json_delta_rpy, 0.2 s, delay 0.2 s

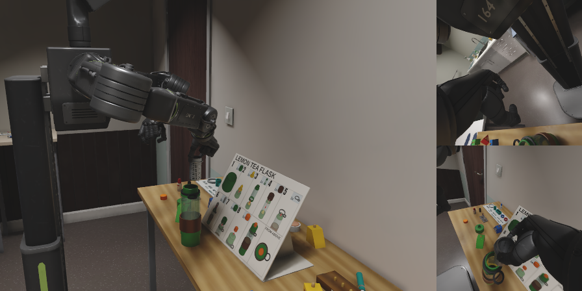R 347 -201 294, -25 40 -89, 85 53 0, 22, tips 14 15 105, 13 61 105, 5 38 55, -8 35 48, -18 34 44. L 237 -108 320, 2 -13 -99, 92 40 -4, 18, tips 13 -18 91, 14 -60 91, 5 -36 62, -8 -33 55, -18 -33 50. Base. Camera 19 -1185 586, 36 90 -24, 93 -37 2

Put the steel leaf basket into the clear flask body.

{"right": {"position": {"x": 1.6, "y": -0.7, "z": -0.6}, "rotation": {"roll": 0.1, "pitch": 0.1, "yaw": 0.0}, "grip": 0.08}, "left": {"position": {"x": 1.6, "y": -0.7, "z": -0.4}, "rotation": {"roll": 0.1, "pitch": 0.1, "yaw": 0.0}, "grip": 0.23}, "base": {"forward": -1.2, "left": -0.1, "turn_left": 0.2}}
